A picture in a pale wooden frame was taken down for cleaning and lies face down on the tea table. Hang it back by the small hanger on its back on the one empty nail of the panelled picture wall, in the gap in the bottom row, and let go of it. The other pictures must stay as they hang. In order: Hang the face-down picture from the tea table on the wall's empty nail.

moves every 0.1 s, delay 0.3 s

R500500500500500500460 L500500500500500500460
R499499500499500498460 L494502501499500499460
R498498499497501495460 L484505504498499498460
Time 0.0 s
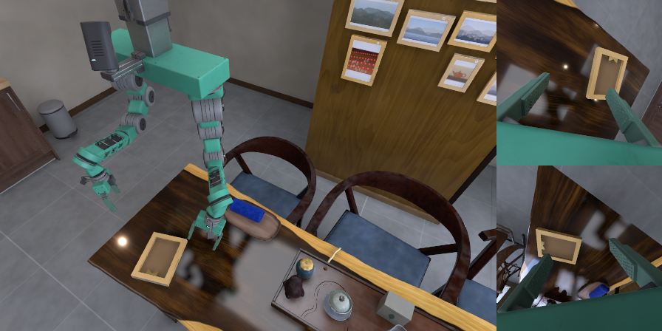C546 R349756439514599492476512596104e351720535 L448772398464590477409470527104e454746500

R497497499496501492500 L471510508497499498500
R496495498494501488500 L462513510496499497460
R496494497493501486460 L455515510495499496460
R495493497492502485460 L452515511495498496460
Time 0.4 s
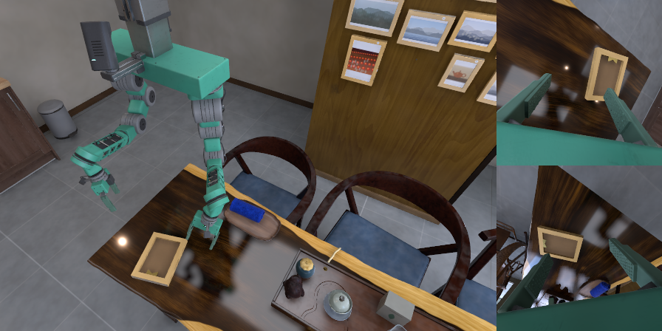C546 R349755439520597488478516596098e351720536 L442774399466591475408473527088e454745505

R495493498492502485460 L451516512494498496467
R495492498492502484465 L450516512494498496500
R495493497493502484500 L450517512494498496500
R494492496492502484500 L450516511494498496500
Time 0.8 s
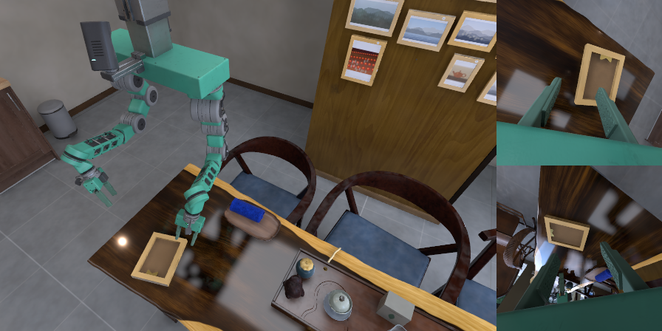C546 R347752438539589478485530594063e349721539 L423780403473591468405481526052e459744514

R494491497492502485500 L450516512494498496500
R494491498492502485500 L450516512495499496500
R494491498492501484500 L451518511495499496500
R493491497492501484500 L451519510495498496500
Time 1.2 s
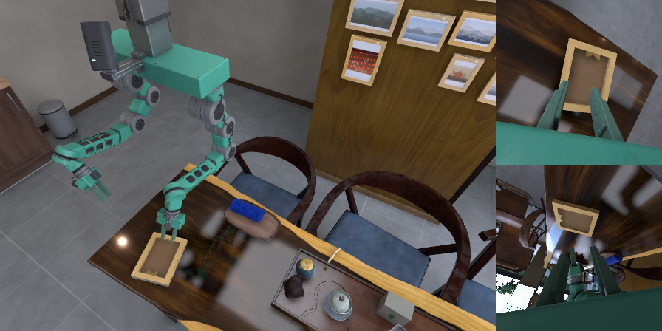C546 R345749437557575468495542590037e347722540 L402787408480589459404489525037e467745511

R493491497492502484500 L453524509495498496500
R493490498492502485500 L456529506495499497500
R493491499493502486500 L467533501496499498500
R494493499494501488500 L481533495
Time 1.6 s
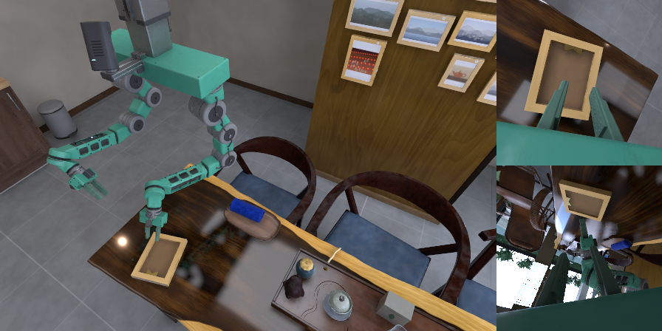C546 R342745435572557459508552585037e346723541 L382795412486587453403497523037e464747501

R496494499496501490500 L493528492
R497495498497501493500 L499523493
R498497499498501496500 L500515496
R499499500499500498500
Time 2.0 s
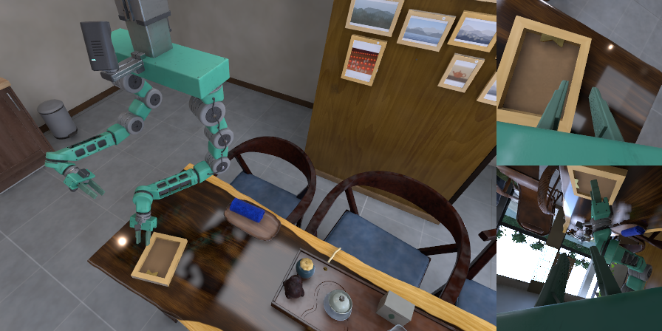C546 R339742435579540454519556580037e344724541 L373809410489586449402500521037e458748495

L500501499
hold
L500500500
L500501500
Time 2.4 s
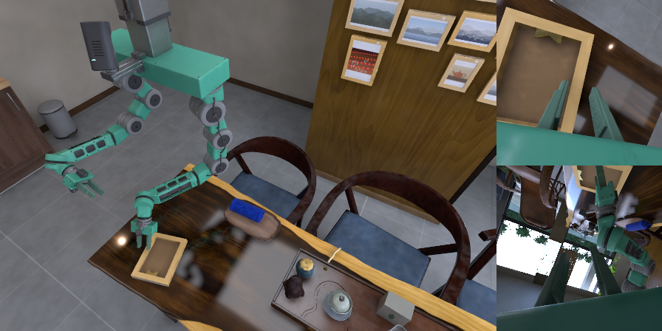C546 R339741435581535453522557579037e344724541 L373813409489586450402500522037e457748495

L500506499
L500511497500501499500
L500515496
L500517496
L500516497
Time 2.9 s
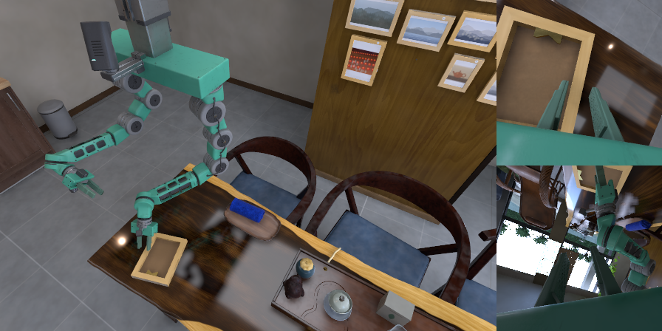C546 R339741435581536453522557579037e344724541 L373815409489586450402500522037e457748495

L499513497
L499509497
L499506498
L501504500
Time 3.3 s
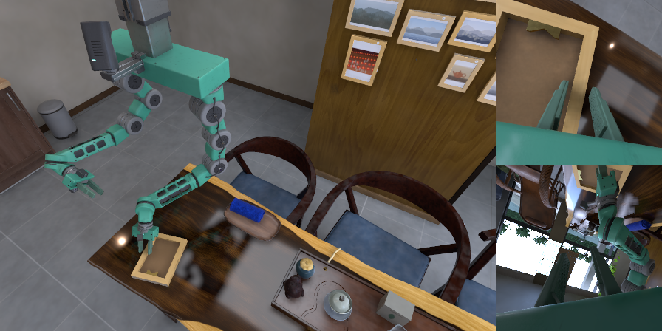C546 R339741435581536453522557579037e344724541 L373821407489586450403501523037e455749493

L501504500500500500463
hold
hold
hold
L499503501
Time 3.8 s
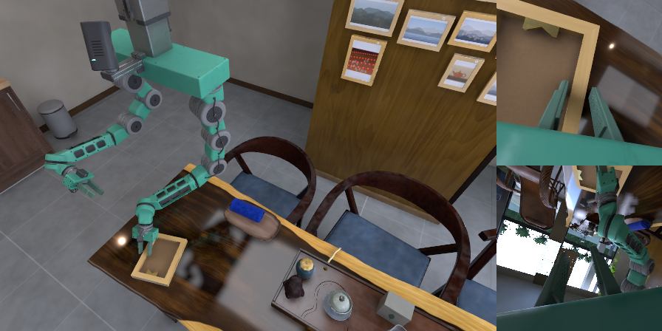C546 R339741435581536453522557579037e344724541 L372822407489585449403501522036e454749493

hold
hold
hold
hold
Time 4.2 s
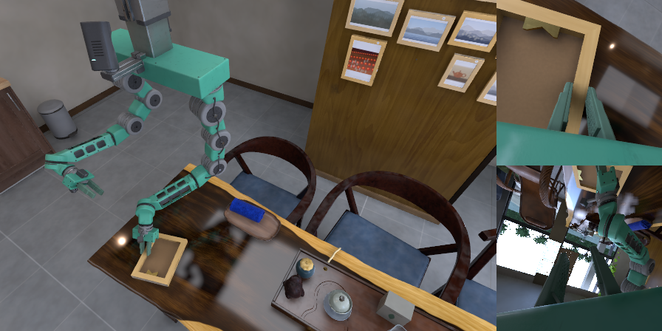C546 R339741435581536453522557579037e344724541 L372823407489586449403501522023e454749493

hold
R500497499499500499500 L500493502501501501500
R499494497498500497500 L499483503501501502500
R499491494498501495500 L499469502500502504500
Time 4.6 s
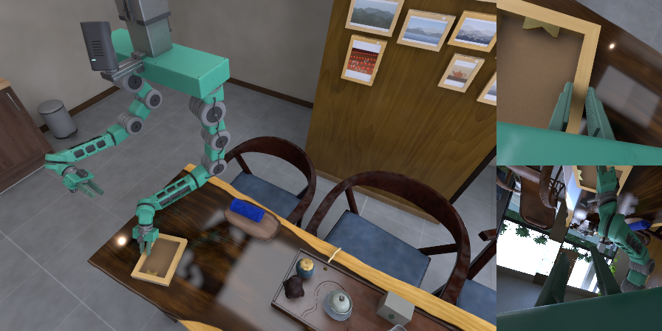C546 R339741435581536453522557579037e344724541 L372823407489586449403501522022e454749493

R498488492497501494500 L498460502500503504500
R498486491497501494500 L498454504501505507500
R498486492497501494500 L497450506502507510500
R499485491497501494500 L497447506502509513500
